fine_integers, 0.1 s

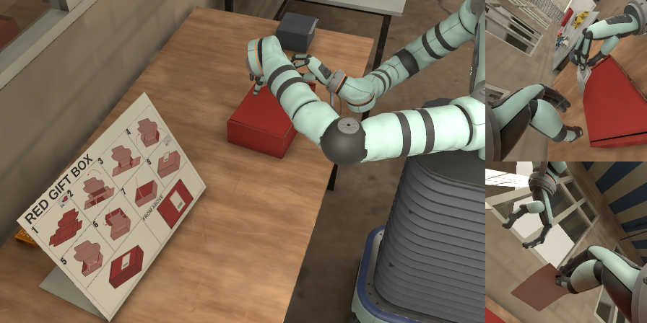R 551 -18 193, 93 -10 -35, 34 -5 94, 0, tips 13 34 104, 20 40 105, 3 43 105. L 609 91 208, 18 -4 -98, -32 94 -10, 39, tips 13 -13 104, 18 -66 105, 4 -65 106. Base. Camera 304 1119 1033, 22 -66 -72, -95 -32 0
55085,-1752,19289,15386,13597,9663,0,1327,3375,10369,2027,4020,10486,328,4301,10489,60869,9090,20791,-4948,29223,-1064,3938,1272,-1347,10433,1776,-6564,10533,393,-6527,10565,0,0,0

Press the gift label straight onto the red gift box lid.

55804,-958,18122,15435,13530,9595,0,1498,5077,9633,1615,2922,9988,402,3666,10167,63296,7182,20120,-2675,29206,-775,3920,1266,-1251,10454,1745,-6581,10505,392,-6547,10570,2,8,1
